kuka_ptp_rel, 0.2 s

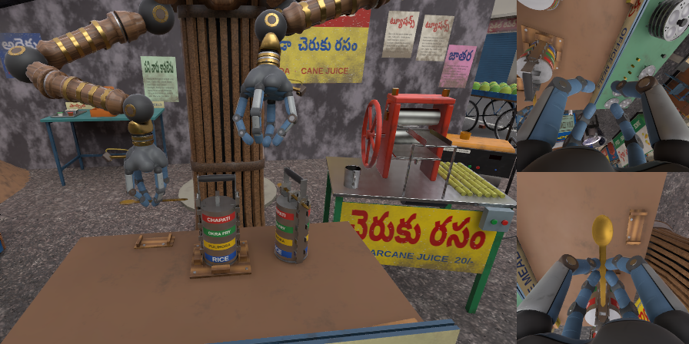R joints 67 72 -122 127 54 -77 -66, 468 -251 249, 3 0 -100, -71 70 -2, 18, tips 0 -19 178, 19 0 178, 1 18 179, -18 -1 179. L joints 41 100 -106 128 64 -65 -18, 621 81 479, 38 -11 -92, 39 92 5, 49, tips 0 34 179, 34 0 179, -1 -34 179, -34 0 179. Torso joints 626. Base. Camera 1343 -14 680, -92 11 -37, 11 99 0

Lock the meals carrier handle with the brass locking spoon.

R: PTP_REL {A1 -1.43, A2 -0.70, A3 0.50, A4 -0.05, A5 -0.16, A6 -0.84, A7 1.24}
R: GRIP(2.5)
L: GRIP(49.2)
